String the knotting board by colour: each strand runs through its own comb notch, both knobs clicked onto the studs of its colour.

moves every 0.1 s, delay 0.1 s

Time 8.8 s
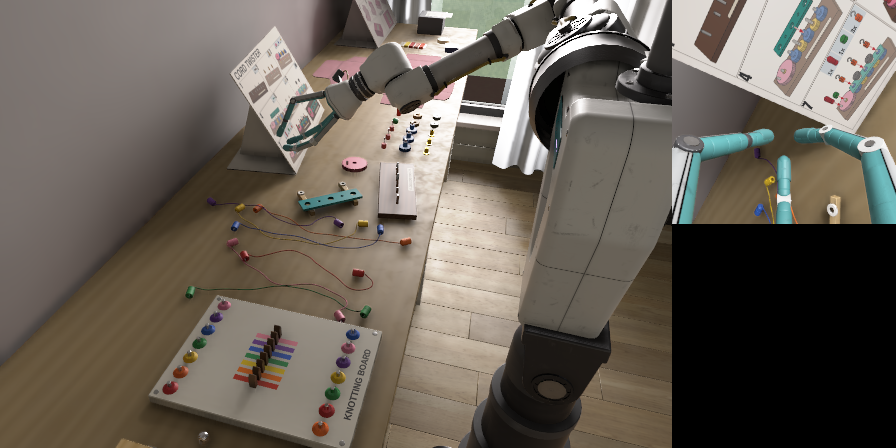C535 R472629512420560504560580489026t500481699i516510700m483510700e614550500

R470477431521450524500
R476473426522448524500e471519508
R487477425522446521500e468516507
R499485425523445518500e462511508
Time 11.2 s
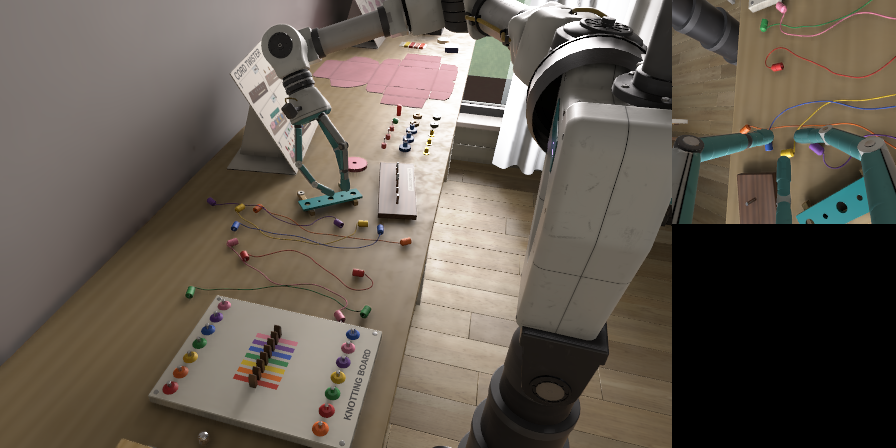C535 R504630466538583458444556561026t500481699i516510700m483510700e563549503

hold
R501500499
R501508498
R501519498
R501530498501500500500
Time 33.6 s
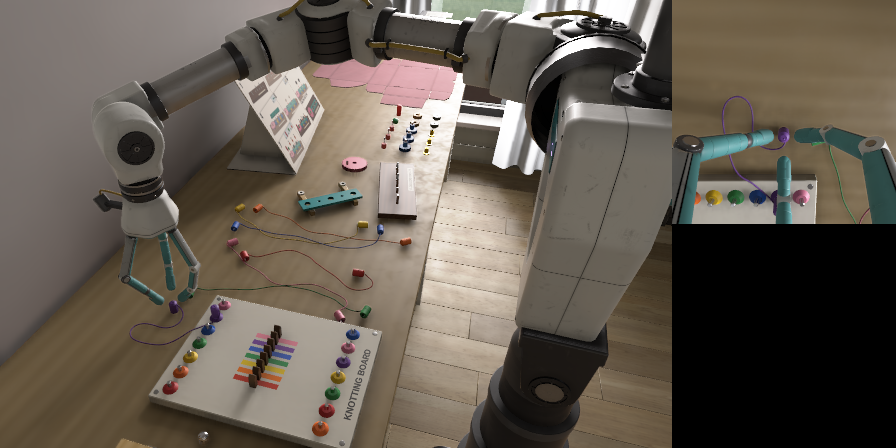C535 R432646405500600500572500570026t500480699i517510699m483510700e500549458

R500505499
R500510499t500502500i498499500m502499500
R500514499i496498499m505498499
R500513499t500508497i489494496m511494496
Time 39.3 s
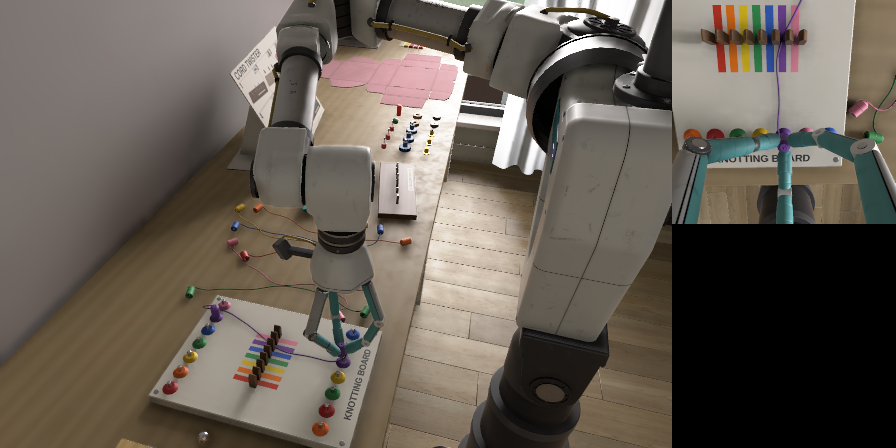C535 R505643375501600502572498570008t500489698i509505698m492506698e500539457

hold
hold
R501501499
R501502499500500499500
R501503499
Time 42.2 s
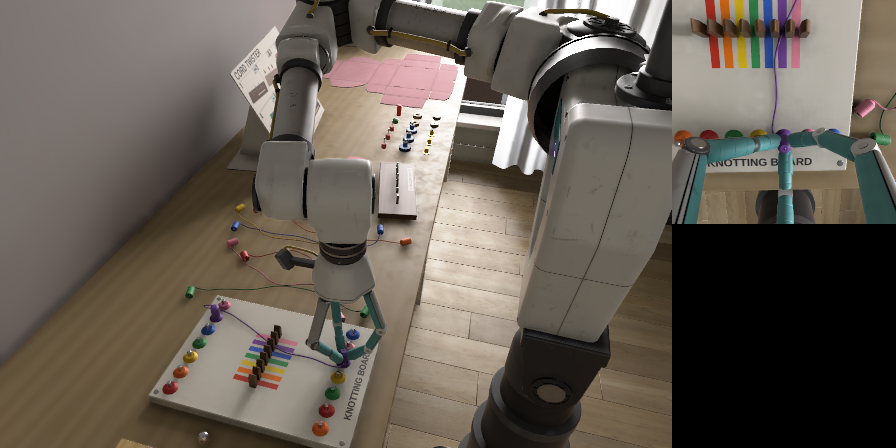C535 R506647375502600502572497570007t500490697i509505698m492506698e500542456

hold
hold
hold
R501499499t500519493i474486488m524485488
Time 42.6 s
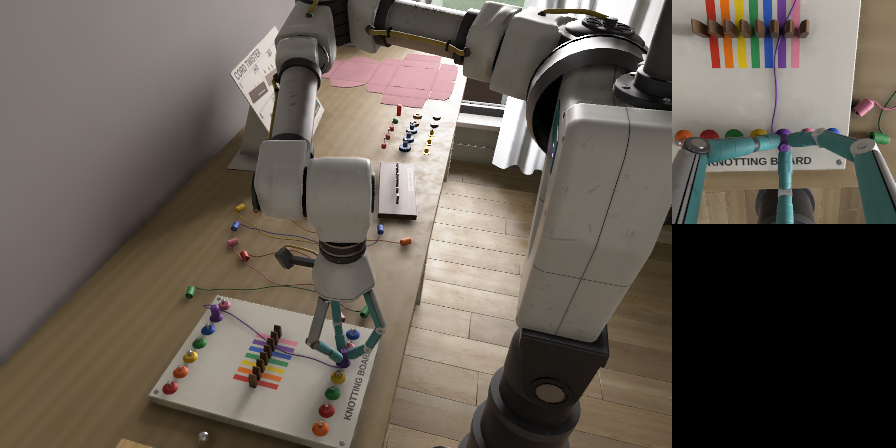C535 R506646375502600502572497570008t500489698i509504698m492506698e500542456

Rt500509497i486493494m513491494
Rt500498501i500501500m499499500
R500498499t500495502i505504502m494502502
R500495499t500495502m493503502
R500491499500501500500t500495501i505504501m493503501
R499484500502506498500t500496500i504502500
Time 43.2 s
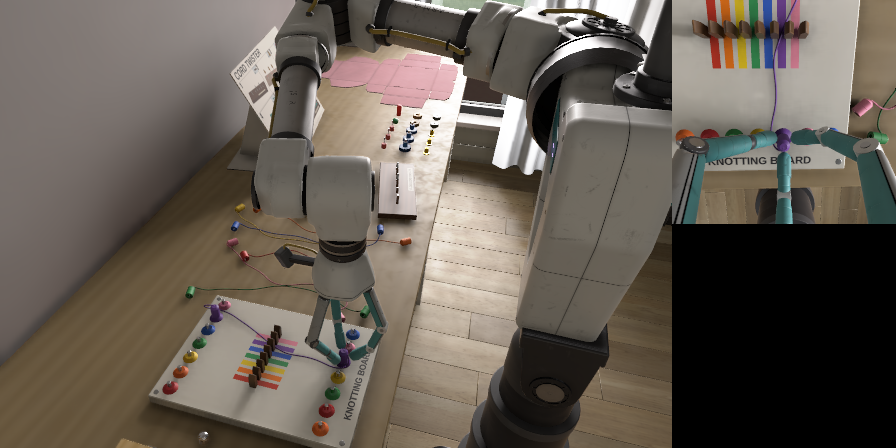C535 R506646375502600502572497570020t500484700i514508700m486508700e500542456

R496478503504513495500
R487474515506518494500e508484509
R477475528507521493500e514483518
R467482545508521493500
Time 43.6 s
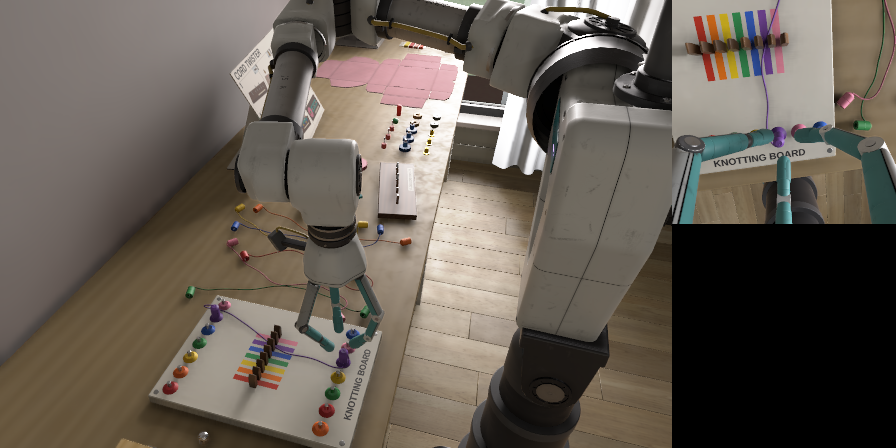C535 R504639378507600506580491559026t500481700i517510700m483510700e500539457

R460490556508522493500
R455496563509522494500
R453498566510521494500
R452499568511521495500
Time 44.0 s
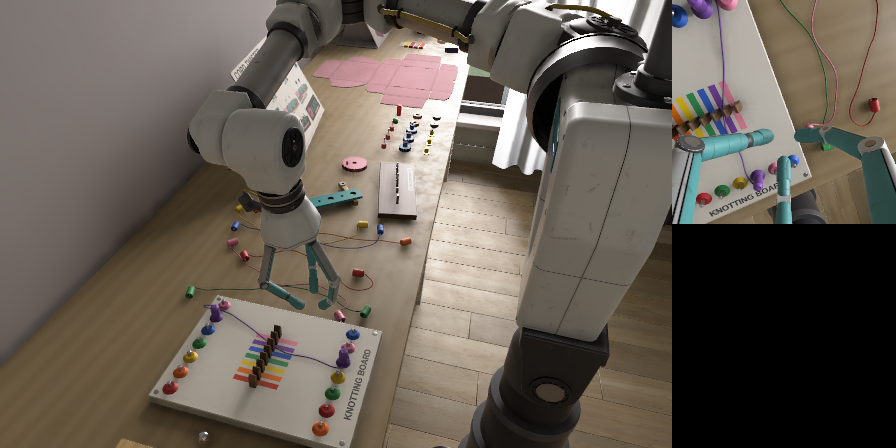C535 R491636396517598512591480537026t500481700i517510700m483510700e507536465

R452499568511521495500
R452499568511521496500e504501505
R452499567512520496500e499501499
R452499567513520497500e495501494
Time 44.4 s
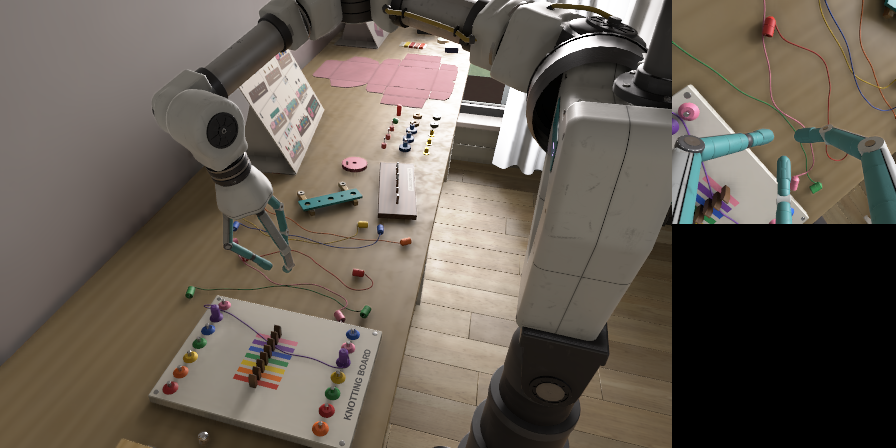C535 R476636418526595518595472512026t500481700i517510700m483510700e510536470

R452499567513520497500
R453500567514520497500
R455503564514519497500
R463512553515519498500
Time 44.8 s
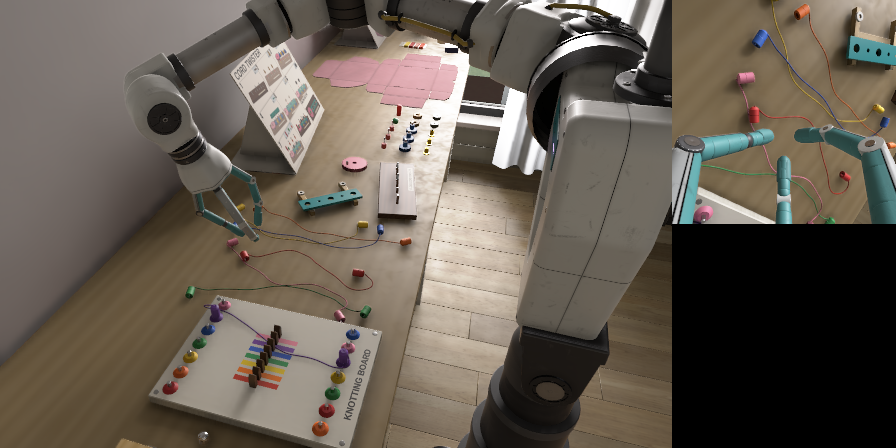C535 R461636440535591524594468487026t500481700i517510700m483510700e508537467

R471521540515519498500
R482525524516518499500
R490523511515517499500
R496515503512512500500
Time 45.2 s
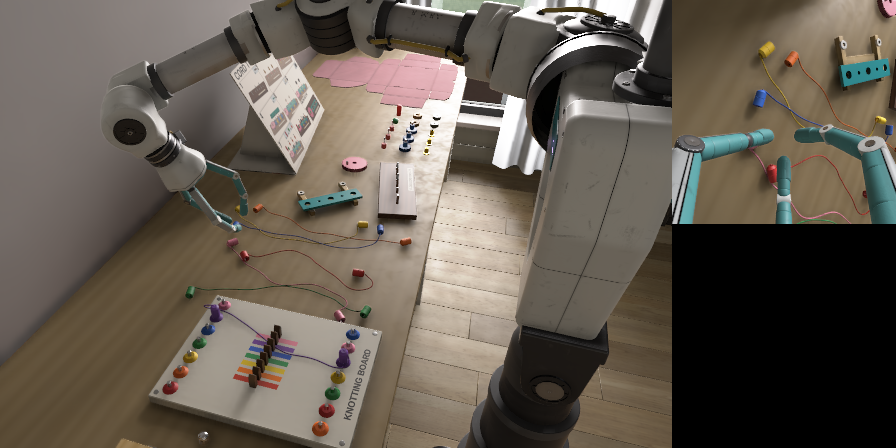C535 R452642453543585529587469462026t500481700i517510700m483510700e501545458

hold
hold
hold
hold
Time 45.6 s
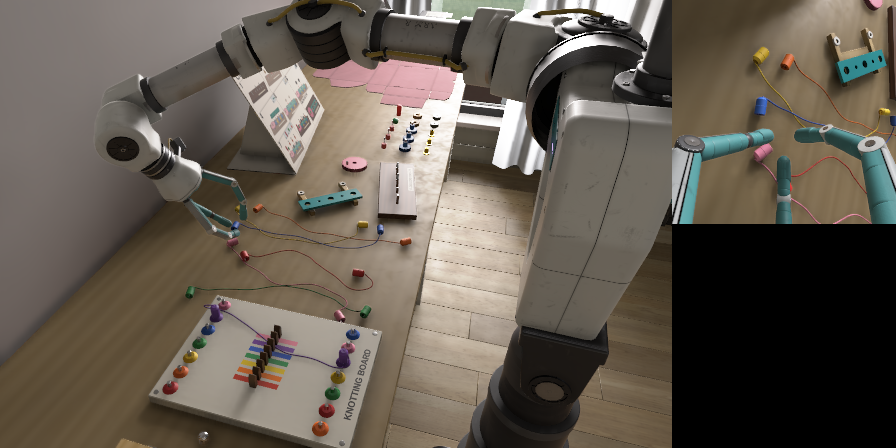C535 R451645454545583533584473453026t500481700i517510700m483510700e498549453

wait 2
R496507495500501500500
R493515491
R492519489500502500500
R494517491
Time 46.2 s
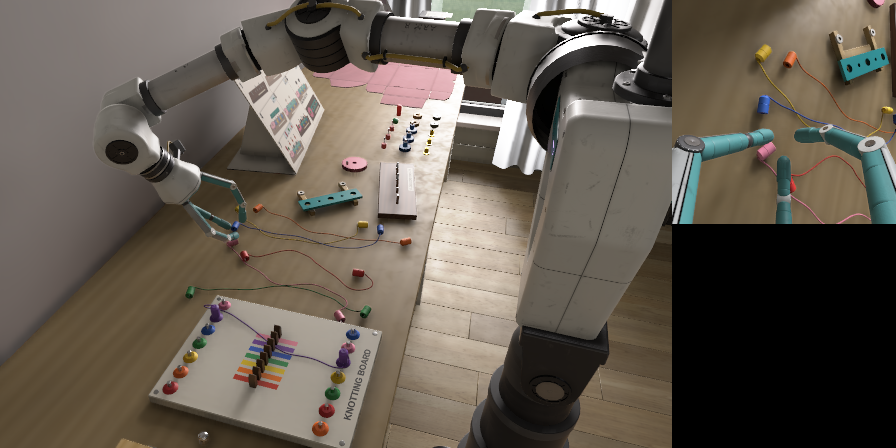C535 R450647453546583532584472452026t500481700i517510700m483510700e497551451

R497513495500502500500
R499509497t500503500i497498500m503499500
R500506499t500505500i495497500m505497500
Rt500505500i495497500
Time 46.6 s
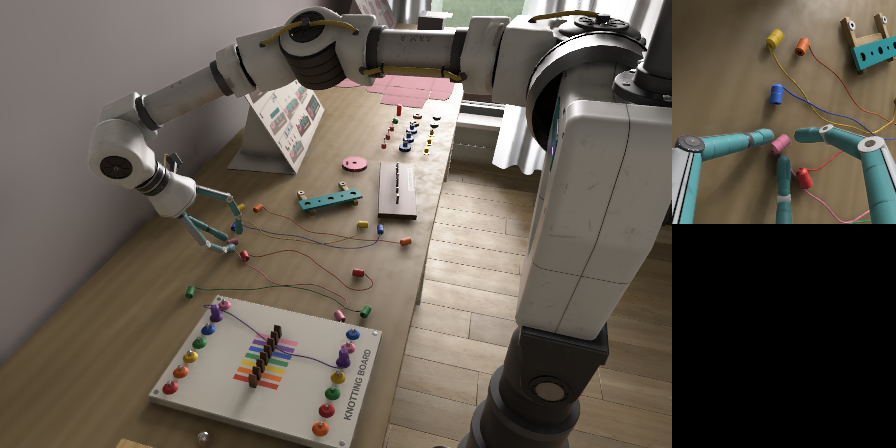C535 R449652451547583531582472451025t500481700i516509700m483509700e495556447

R501501499t500501500i499500500m501499500
R501501499t500505499i494497498m506496498
R501502499t500506498i493496497m507495497
R501501499499500501500t500506498i492496497m508495497
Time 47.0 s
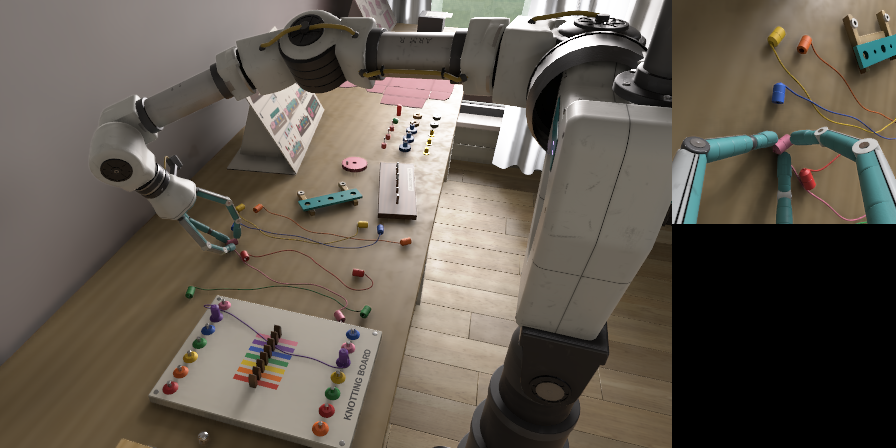C535 R448653451547583531582472451015t500486699i512507699m488507699e495557447

R504499501496500507500t500506498i493496497
R506496502492500513500m508494497
R509494504488500519500i493496498
R510494505486500521500
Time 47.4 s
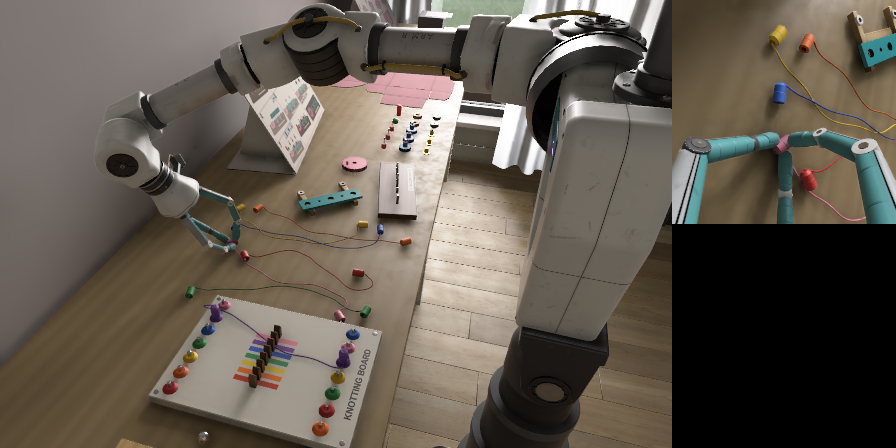C535 R449653451542586529584475452012t500488699i510506698m489508699e498554453

R511494505485500522500
R511495505485500522500
R511496505485500522500
R511497505485500522500
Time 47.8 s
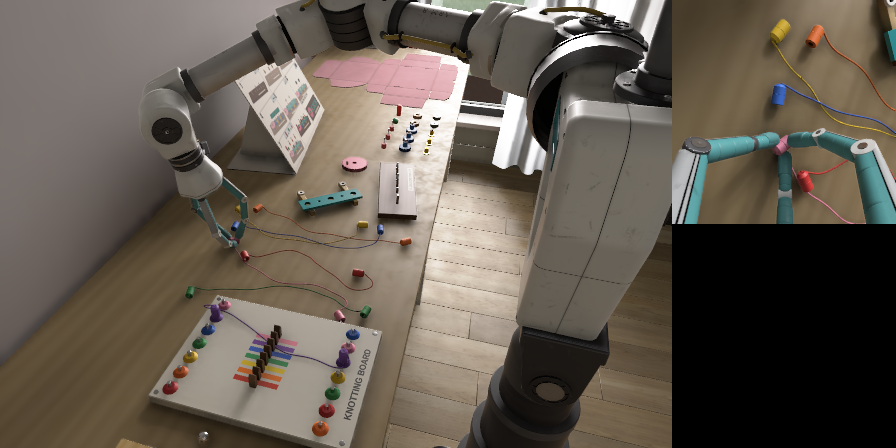C535 R450652452521597515588488455011t500488699i509505698m489507699e511547473

R512498505485500522500e560500547
R512499505485500523500
R513500506486500523500
R513501506486500522500
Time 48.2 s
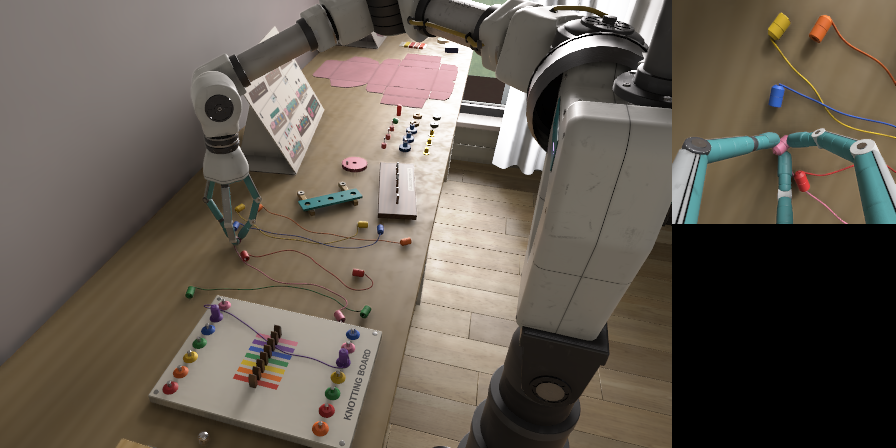C535 R451652453497600498590502456011t500488699i509505698m489507699e529546488

R513502506486500522500
R512504505485500522500
R512505505485500522500
R511505505486500521500
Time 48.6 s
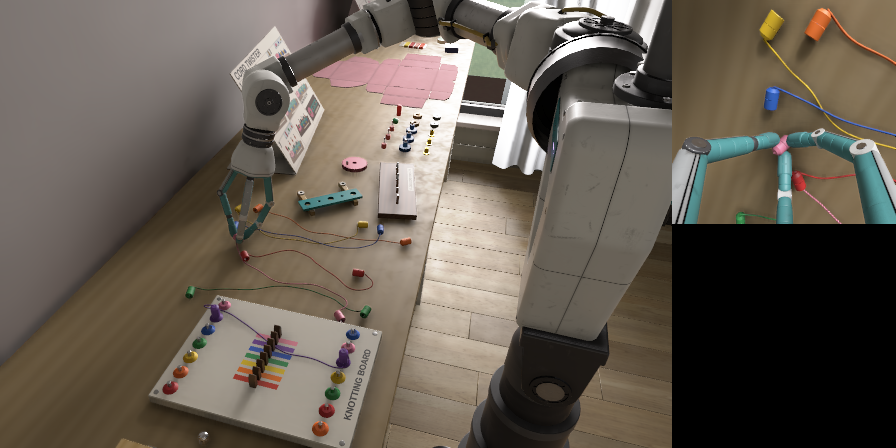C535 R453652454473595483587516454011t500488699i509505698m489507699e549550499

R509504504490500515500t500503499i498499499m504497498
R506503503t500497500i504503500m498500500
R503502500498500504500t500493501i509506502m494503501
Rt500493501i509505502m494503501
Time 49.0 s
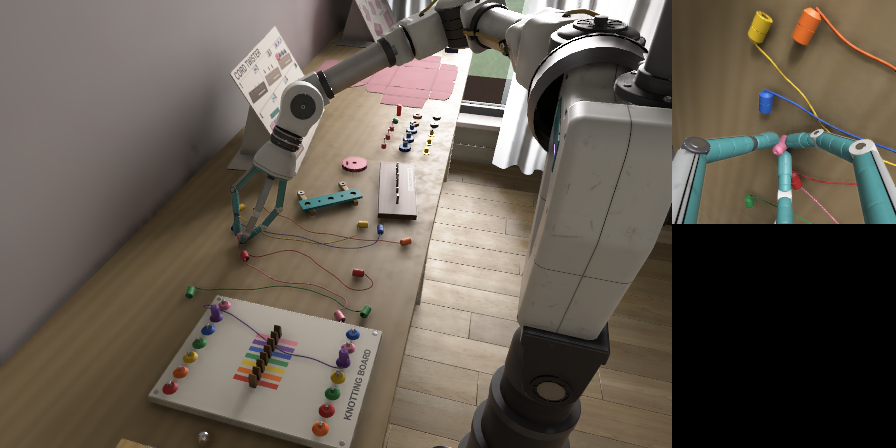C535 R455652455457586471584526452012t500487699i508505698m489507699e564557503

Ri507504502
Rt500499500i508504502
Ri508505502
R501500498501500499500i509505502
R499499497504500493500i510506502
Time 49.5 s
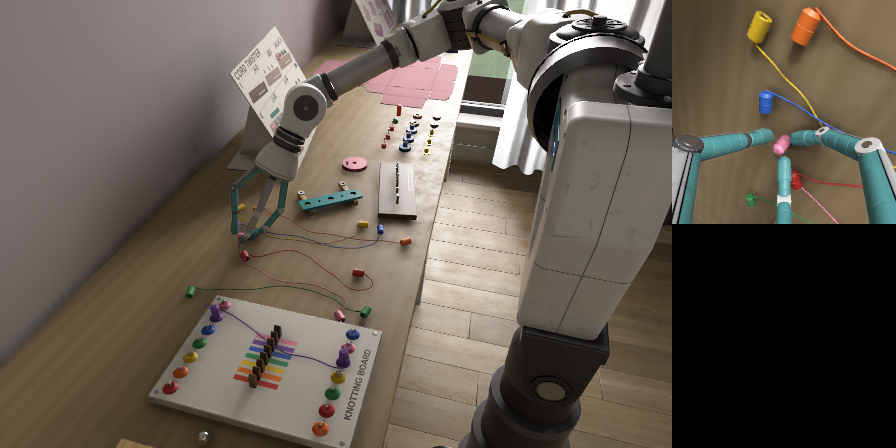C535 R455652455456585471583527451023t500480700i512507698m483510700e565557503

R497497496508500487500i511506503
R495496495512500482500i511507503
R494496495514500479500
R494496495515501478500i509506503e442478480
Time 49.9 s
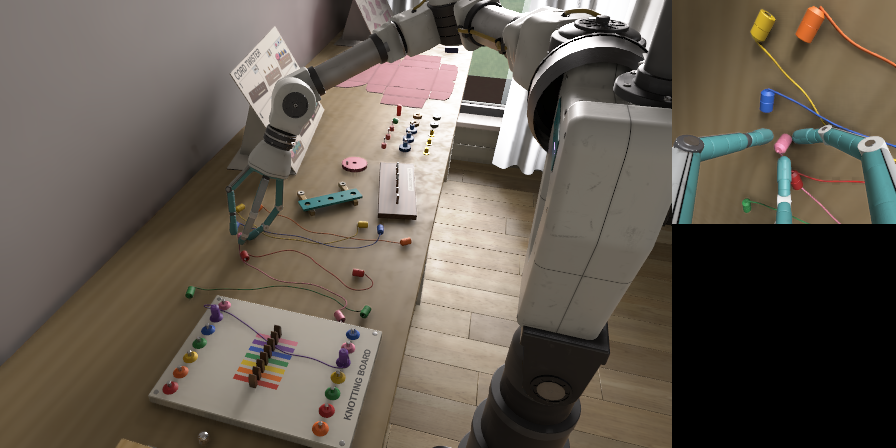C535 R454652454465590476586521453026t500480700i516508698m483510700e558554501

R494495495515501478500e441480476
R493495495515501479500e441482472
R493495495514500480500
R495495496510500485500i498499500
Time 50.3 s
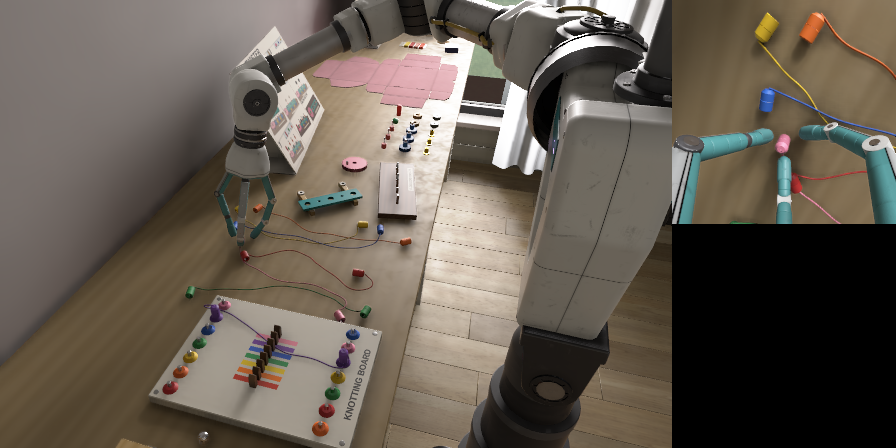C535 R454652454487599491589508455032t500480700i523514701m483510700e539547494

Ri494497499
Ri494496498
hold
Ri498499499
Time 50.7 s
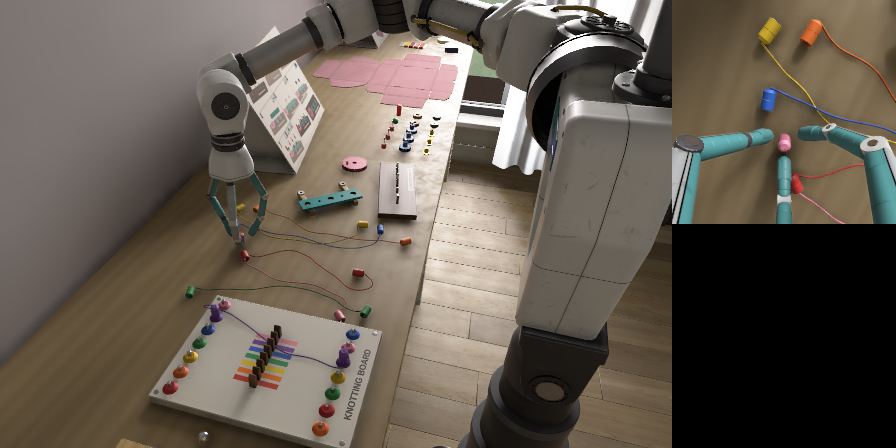C535 R453651454500600500590500455029t500480700i519511700m483510700e529545488

hold
Rt500503500i498499500m503498500
Rt500503499i497498499m504497499
R501498498t500508498i490494497m511494497
Rt500501500i499499500m501499500
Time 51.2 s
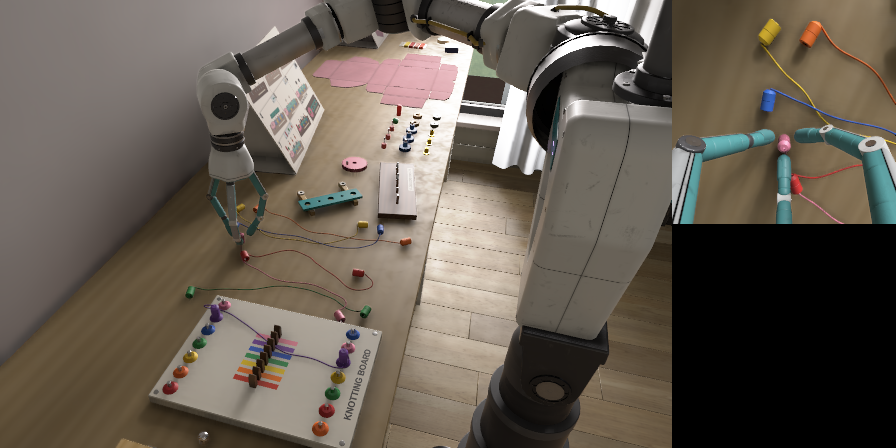C535 R453651454500600500590500455023t500482699i516509699m485508699e529545488

Rt500504499i495497499m505497498
Rt500510497i489494496m511494496
Rt500515494i482490492m519490492
Rt500514495m517490493
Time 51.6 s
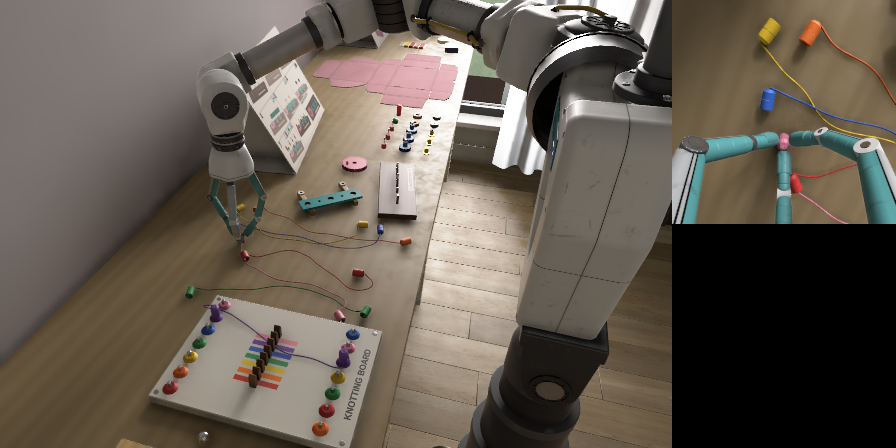C535 R453651454500600500590500455010t500488698i510506698m491505697e529545488

hold
R501498499t500512496
R501496499500499500500
R501491498500494500500
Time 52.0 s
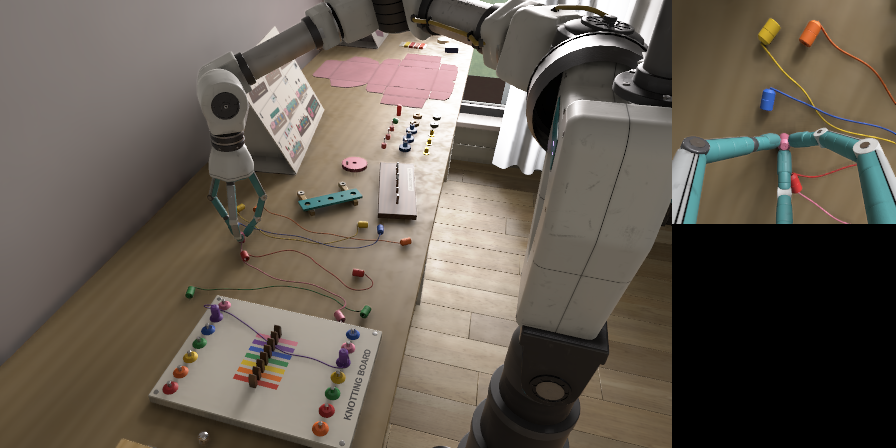C535 R453651454500600500590500455008t500489697i510506697m492505697e529545488

R502485497500488500500
R506476493500483500500
R512466487500481500500
R521456476500480500500
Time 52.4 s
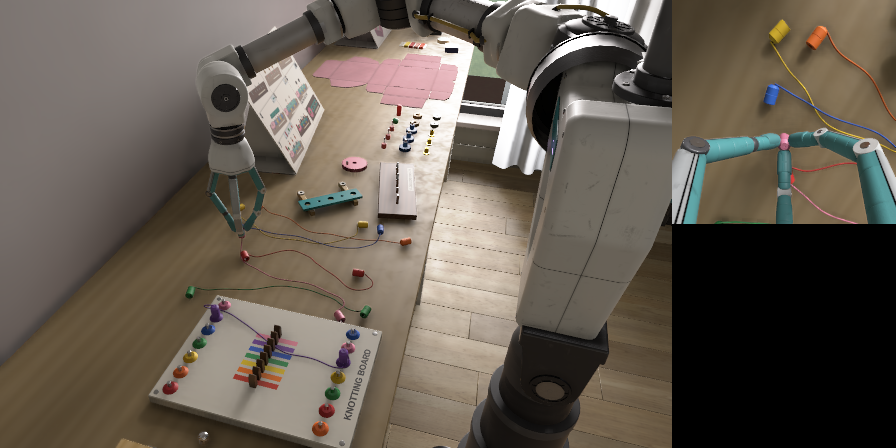C535 R454646453500600500594500467008t500489697i510506697m492505697e530543488

R530449467500480500500
R537446459500479500500
R541446456500479499500e515471503
R542447454500480499500
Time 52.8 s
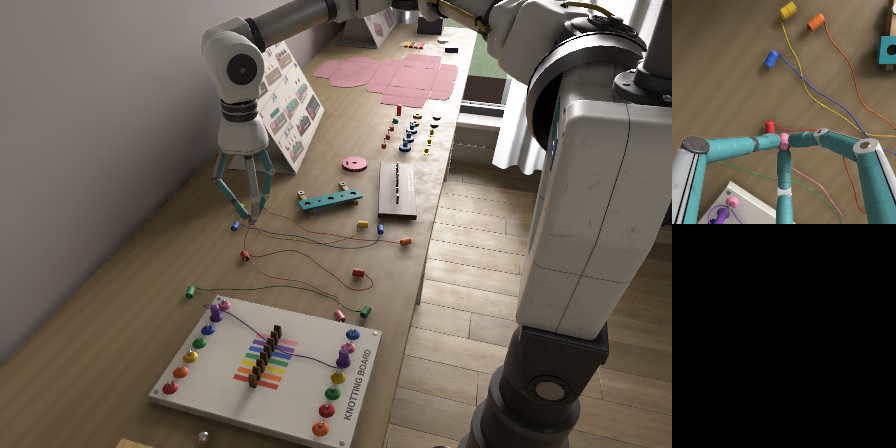C535 R464631443499600500599501489008t500489697i510506697m492505697e535536491

R542447453500480499500
R543448453500480499500
R543448454500480499500
R543448454500480499500
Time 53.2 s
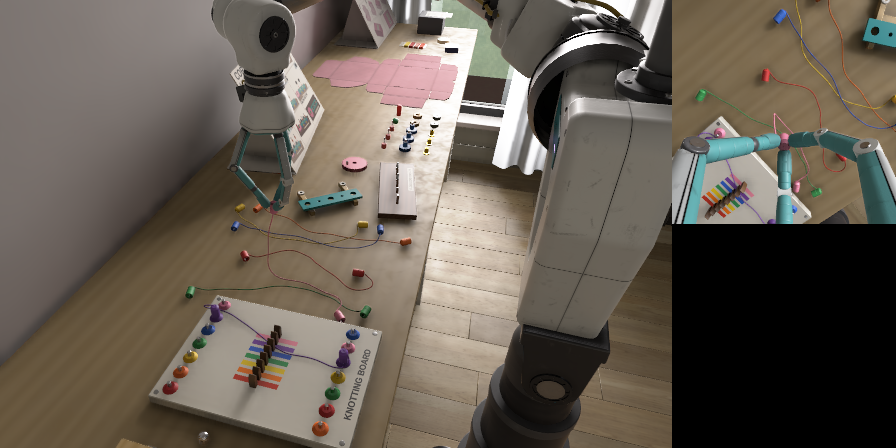C535 R477614429499600500599501511008t500489697i510506697m492505697e539527491

R543447454500480499500e505473493
R543447453500479499500e503470490
R542447454500479499500
R541445455500479499500
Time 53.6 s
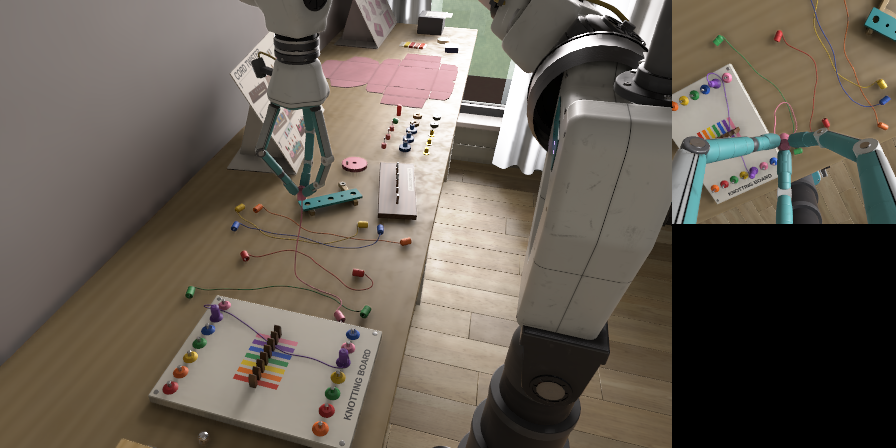C535 R491598415499600500594501533008t500489697i510506697m492505697e540518488

R537442459500480499500
R530441468500480499500
R521442478500480499500
R512449487500480499500e507483494
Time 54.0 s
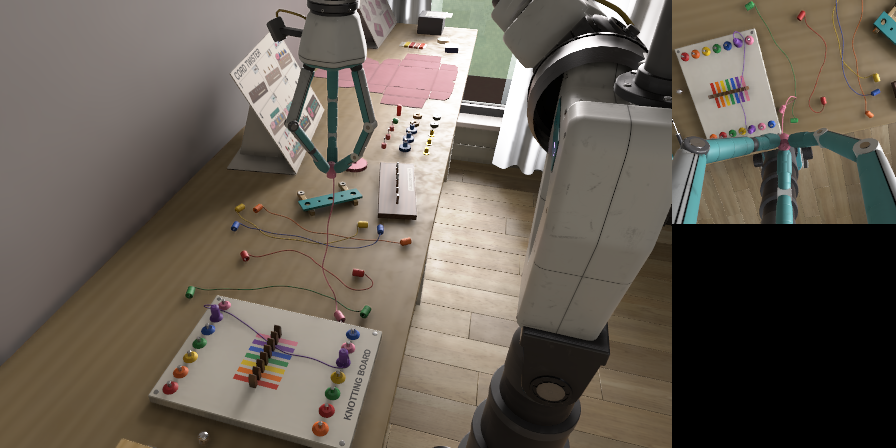C535 R502580403499600501584500554008t500489697i510506697m492505697e539508483

R506459493500481499500
R503473496500486500500
hold
hold
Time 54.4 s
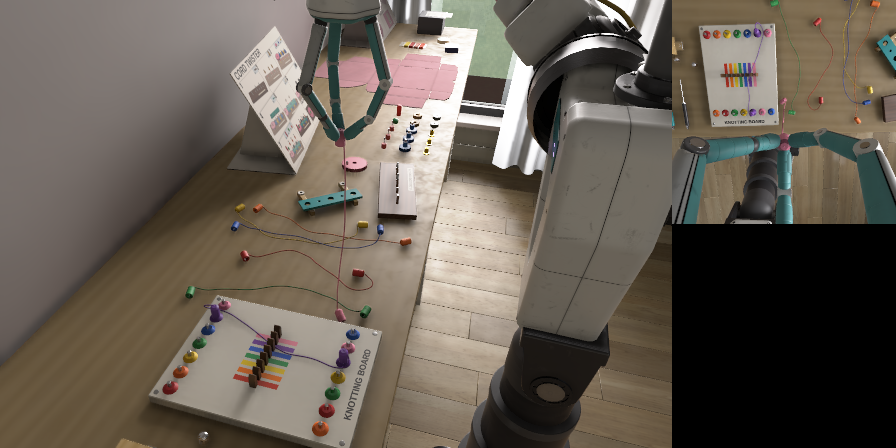C535 R504567401500600500573500569008t500489697i510506697m492505697e540503481

hold
hold
hold
hold
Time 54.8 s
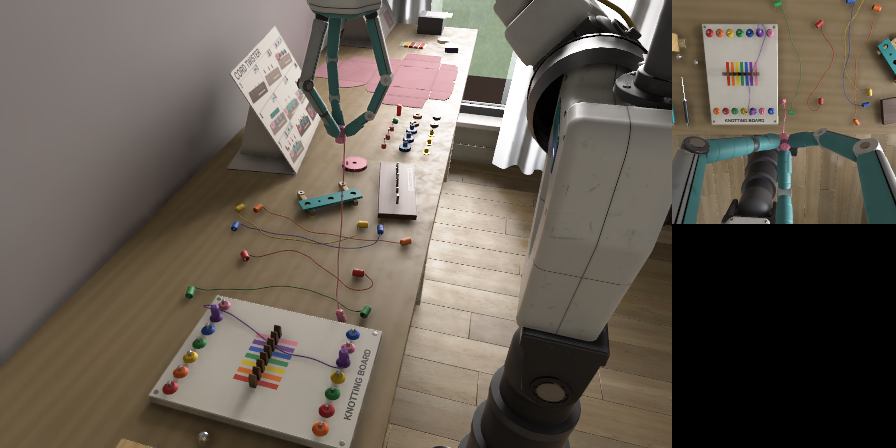C535 R504567401500600500571500570008t500489697i510506697m492505697e540503481

R491489499
R481478499
R472469499
R469466499
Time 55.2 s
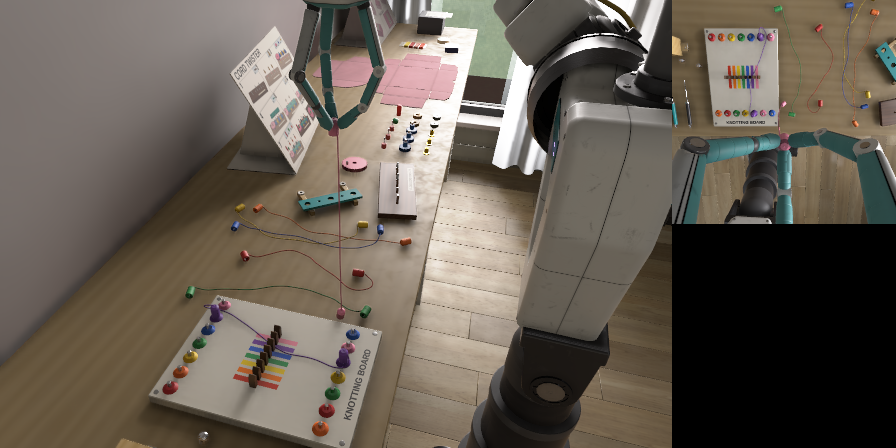C535 R501563401500600500572500570008t500489697i510506697m492505697e540502480

R469465500
R468466500
R459475500e485493485
R449485501e479497483
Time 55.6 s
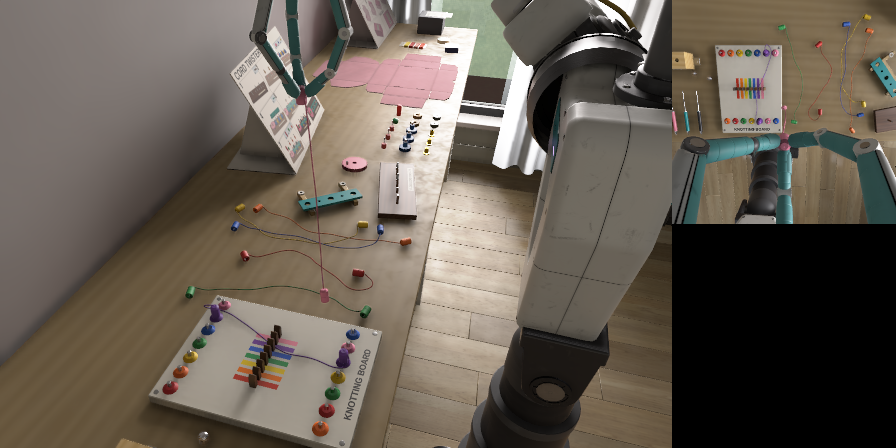C535 R490552401500600500572500570008t500489697i510506697m492505697e536499475

R441494501e474501481
R437498502e472504479
R436499502e471505477
R437499502e470505474
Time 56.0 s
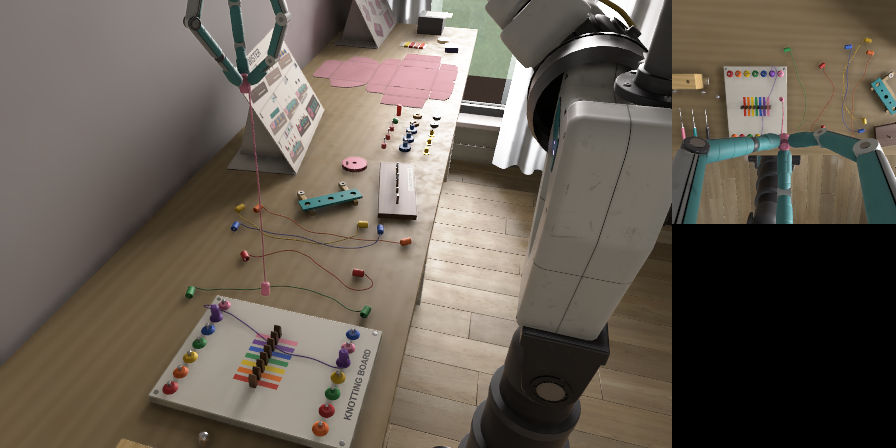C535 R472550402501600500572500570008t500489697i510506697m492505697e528498468

R437499501e470505472
R439501501
R447506501
R457513501
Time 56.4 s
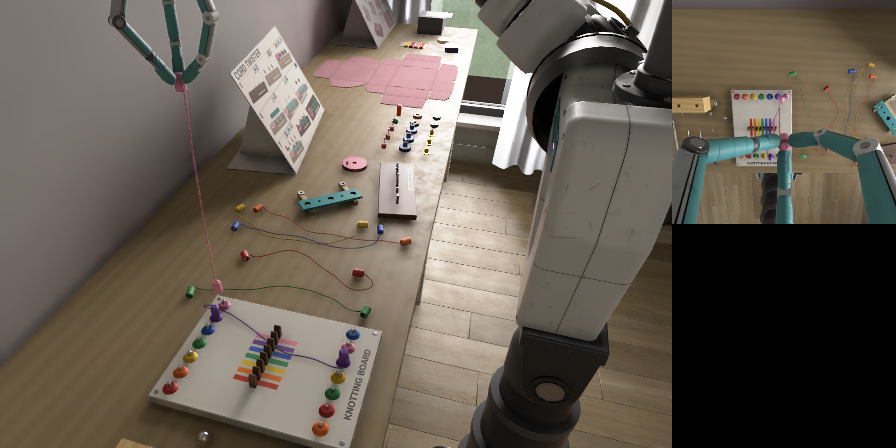C535 R451550402501600500572499570008t500489697i510506697m492505697e518500459

R464520501
R468526501
R468529500
R470530500
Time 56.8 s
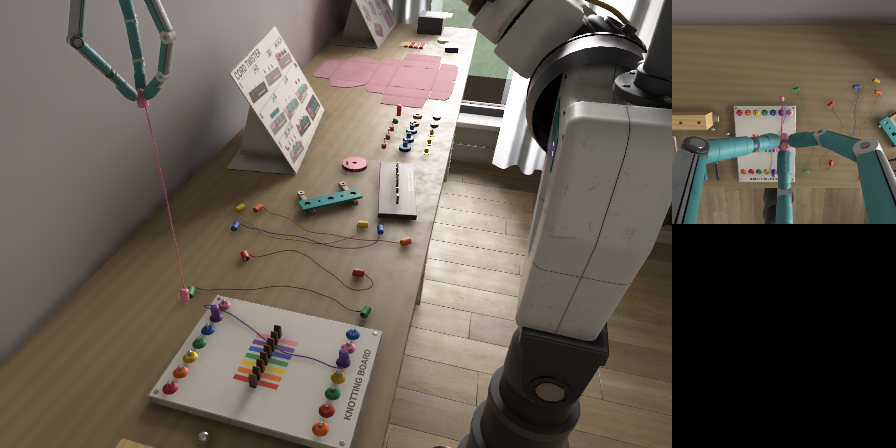C535 R439557403500600500572500570008t500489697i510506697m492505697e511504453

R478530499
R488531500
R489534501
R486538503
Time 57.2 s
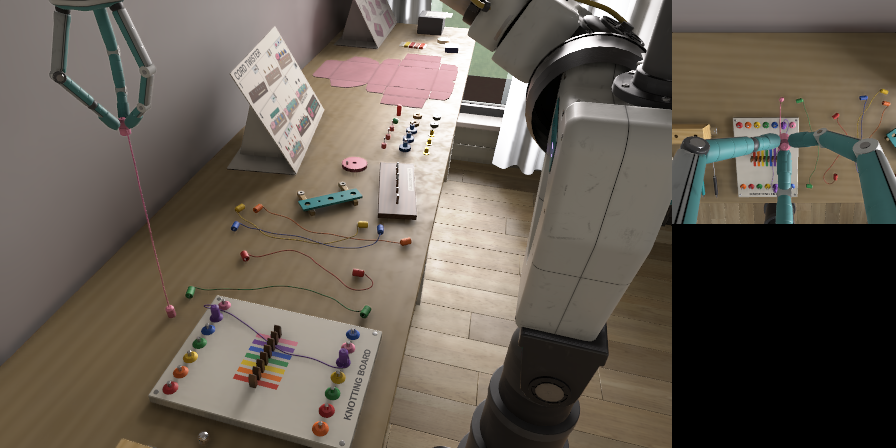C535 R432567403500600500572500570008t500489697i510506697m492505697e506509450

R480545505
R478553507
R480558509
R486561510501500500500
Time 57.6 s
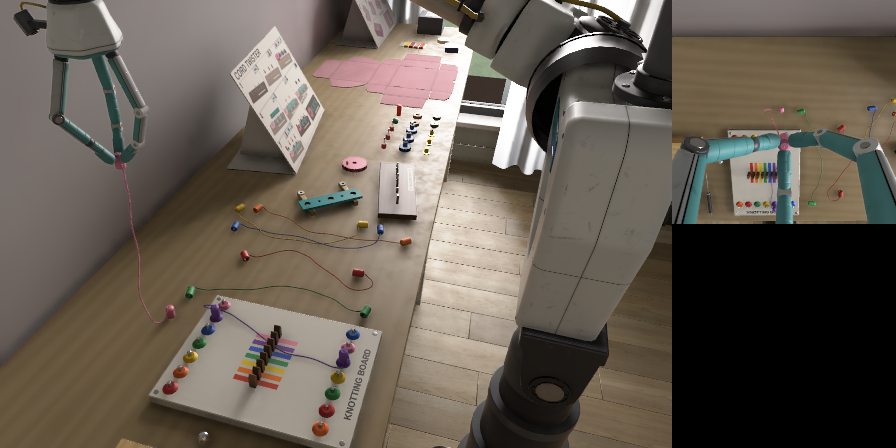C535 R426582405500600500572500570008t500489697i510506697m492505697e503517450

R493562511e495529508
R501563511
R510563510
R518561508
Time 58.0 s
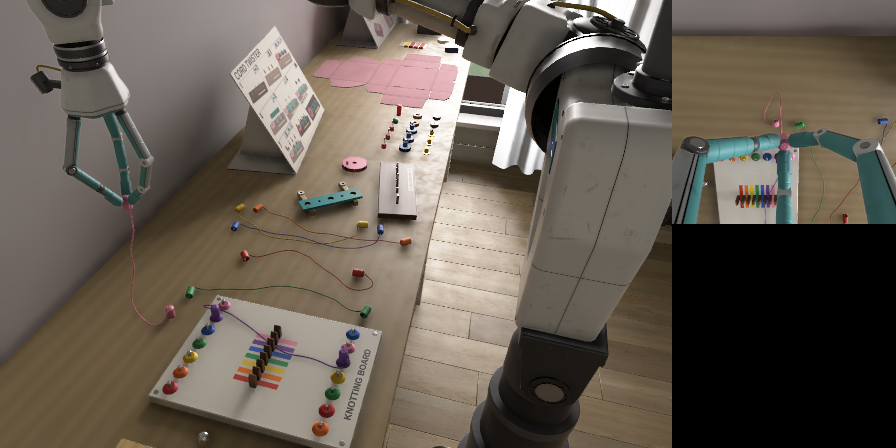C535 R423602409500600501572499570008t500489697i510506697m492505697e501526452

R527558504
R534554499
R542548493501500500500
R548543487
